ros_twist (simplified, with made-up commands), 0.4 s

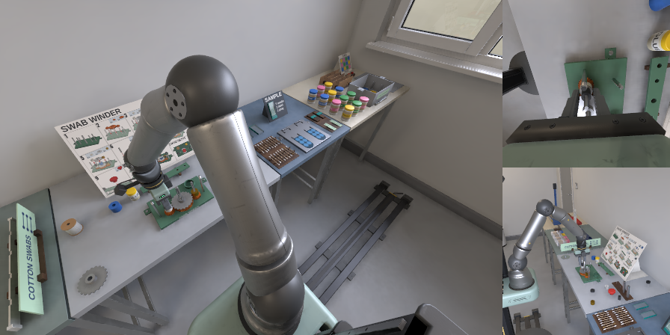R 490 85 68, 1 0 -100, 100 0 1, 27. Base. Camera -6 99 675, 53 -43 -73, -64 -77 0

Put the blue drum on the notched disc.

twist: {linear: {x: 0.001, y: 0.003, z: 0.115}, angular: {x: 0.00, y: 0.00, z: 0.00}}
gripper: {position: 0.027}
cmd_vel: {linear: {x: 0.000, y: 0.000}, angular: {z: 0.000}}
